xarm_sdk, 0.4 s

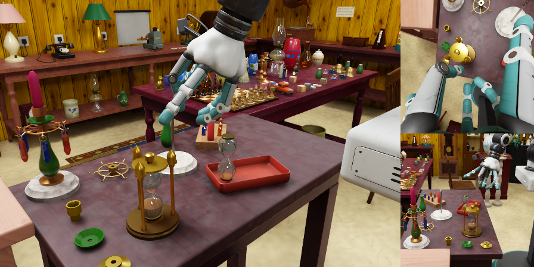R 426 263 249, 33 24 -91, -65 -64 -40, 30, tips 0 -23 146, 110 -36 132, 14 18 146, -13 19 146, -113 -37 129. Camera -24 628 433, 71 -60 -37, -65 -76 0
arm.set_servo_cartesian([425.7, 263.0, 248.6, -156.3, -3.3, -46.7])
arm.set_gripper_position(159)
arm.move_thumb(0.0, -23.0, 146.4)
arm.move_index(109.5, -35.7, 132.2)
arm.move_middle(13.7, 18.1, 146.4)
arm.move_ring(-13.1, 18.5, 146.4)
arm.move_little(-112.7, -36.7, 129.1)

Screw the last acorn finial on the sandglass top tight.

arm.set_servo_cartesian([404.1, 248.5, 258.4, -150.5, -4.0, -47.0])
arm.move_thumb(0.0, -23.0, 145.8)
arm.move_index(113.6, -36.8, 128.2)
arm.move_middle(14.1, 18.3, 146.6)
arm.move_ring(-13.0, 19.3, 146.6)
arm.move_little(-112.7, -36.6, 129.2)
